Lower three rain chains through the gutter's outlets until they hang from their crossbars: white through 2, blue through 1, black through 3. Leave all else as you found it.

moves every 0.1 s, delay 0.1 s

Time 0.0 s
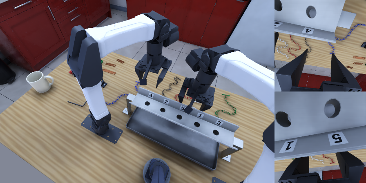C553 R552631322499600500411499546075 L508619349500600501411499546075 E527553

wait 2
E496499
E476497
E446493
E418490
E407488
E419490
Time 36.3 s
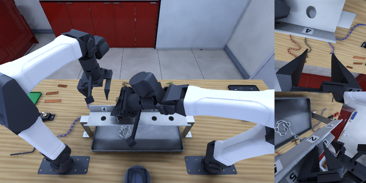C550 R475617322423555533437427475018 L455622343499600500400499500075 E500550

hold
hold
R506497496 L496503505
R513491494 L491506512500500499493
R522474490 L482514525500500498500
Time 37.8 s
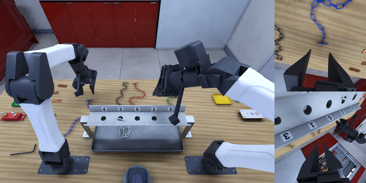C550 R519607339448569551415451480018 L432650371505600500400505500056 E500550

R568513521506508483500
R569513521506509483500
R569512520506509484500
R569511518505509484500
R567510517506508484500
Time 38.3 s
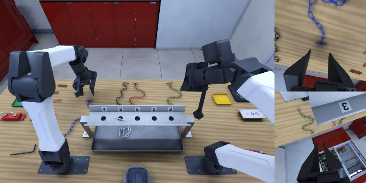C550 R550613349475573563403477489018 L431652372505600499400505499056 E500550

R560508515505507485500
R549507513505506488500
R532504510503504492500
R518503506502503495500
R509501503
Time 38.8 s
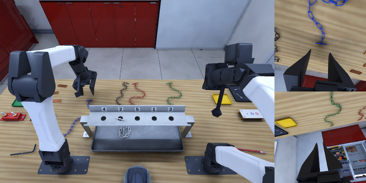C550 R574617356498571570400498499018 L431652372505600499400505499056 E500550

hold
hold
hold
hold
hold
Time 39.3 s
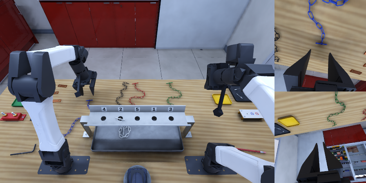C550 R577617356500571570400500500018 L431652372505600499400505499056 E500550

hold
hold
hold
hold
hold
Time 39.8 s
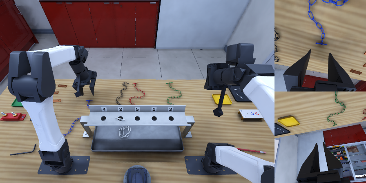C550 R577617356500571570400500500018 L431652372505600499400505499056 E500550

hold
hold
hold
hold
L501503498501501499500
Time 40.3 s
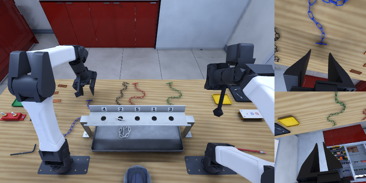C550 R577617356500571570400500500018 L431652372505600499400505499056 E500550

L501506495501502499497
L501510491
L500514490500502499500
L500517491
L501517494
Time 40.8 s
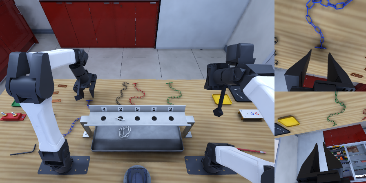C550 R577617356500571570400500500018 L431655369506600499400506501053 E500550

L501512497501501499500
L501507499
hold
L501503500500501500481
hold
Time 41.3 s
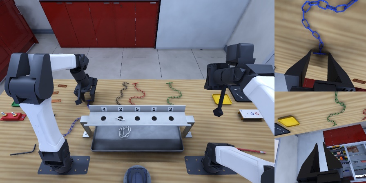C550 R577617356500571570400500500018 L431660367506600500400506502053 E500550

hold
hold
hold
L502502500500500498493
hold
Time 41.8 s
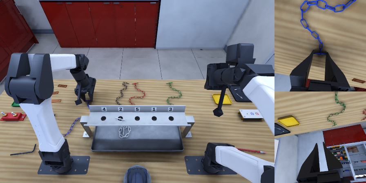C550 R577617356500571570400500500018 L431660367505600500400505502039 E500550

L503502500500500498504
hold
hold
hold
hold
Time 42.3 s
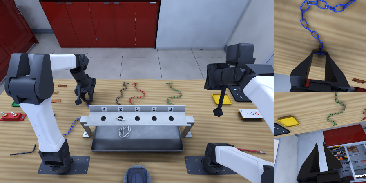C550 R577617356500571570400500500018 L431660367506600500400506502039 E500550

hold
hold
hold
hold
hold
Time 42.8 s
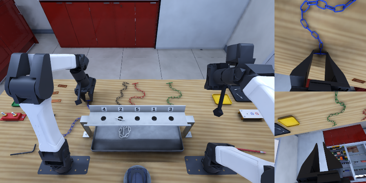C550 R577617356500571570400500500018 L431660367506600500400506502039 E500550

hold
hold
hold
hold
hold
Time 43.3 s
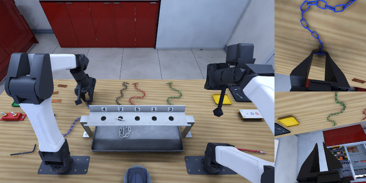C550 R577617356500571570400500500018 L431660367506600500400506502039 E500550

L503496499502501498500
L503488498505502498500
L501467495512504497500
L499446492519506496500
L499431488525508495500
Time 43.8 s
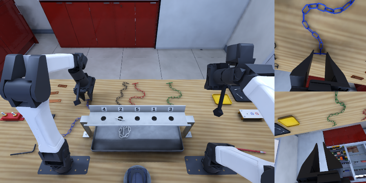C550 R577617356500571570400500500018 L431655367507600506400507505039 E500550

L499423485528508495500
L500419482529509495500
L500417481529510495500
L501421481529510495500
L500427482528509495500
